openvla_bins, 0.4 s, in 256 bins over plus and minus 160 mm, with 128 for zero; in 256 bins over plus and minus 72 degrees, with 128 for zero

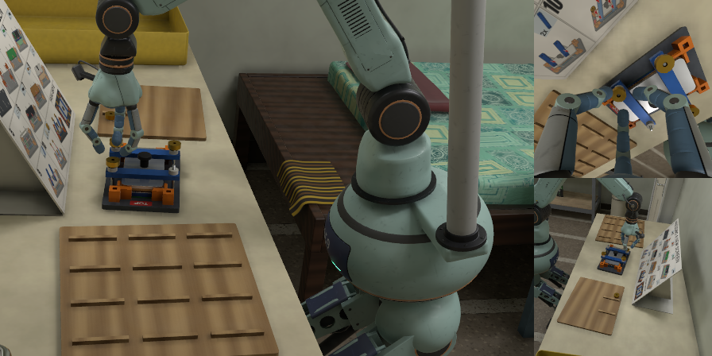R -281 -62 1620, -11 87 47, 89 -13 45, 33, tips 0 -25 147, 21 12 146, -21 13 146. Base. Camera 837, 11 -88 -47

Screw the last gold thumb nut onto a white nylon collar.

122 101 164 135 70 97 60 128 128 128 128 128 128 128 128 128 128 128 128
